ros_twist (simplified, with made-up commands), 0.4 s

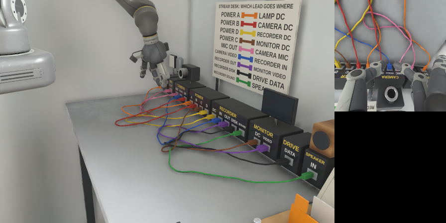R 642 80 972, 27 2 -96, 22 97 8, 18, tips 0 -23 175, 30 120 161, 0 19 177, -30 124 158. Base. Camera -112 -824 1267, 62 71 -34, 75 -66 0

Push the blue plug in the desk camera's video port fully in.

twist: {linear: {x: 0.113, y: -0.004, z: -0.094}, angular: {x: 0.03, y: -0.05, z: 0.05}}
gripper: {position: 0.009}
thumb: {thumb_x: 0.000, thumb_y: 0.003, thumb_z: 0.003}
index: {index_x: 0.000, index_y: 0.002, index_z: -0.002}
middle: {middle_x: 0.000, middle_y: 0.002, middle_z: 0.004}
ring: {ring_x: 0.000, ring_y: 0.004, ring_z: -0.003}
cmd_vel: {linear: {x: 0.000, y: 0.000}, angular: {z: 0.000}}
